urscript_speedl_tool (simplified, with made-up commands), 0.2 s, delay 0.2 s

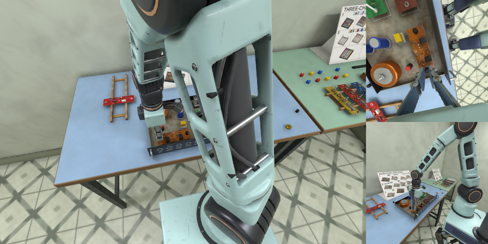R -95 575 357, -1 100 0, 22 0 -98, 13. Base. Camera 644, 0 81 59, 100 0 0

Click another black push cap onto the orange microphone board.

speedl(in_tool([0.000, 0.000, 0.018, 0.00, 0.00, 0.00]), a=5)
rq_move(255)
set_base([0.000, 0.000, 0.00])
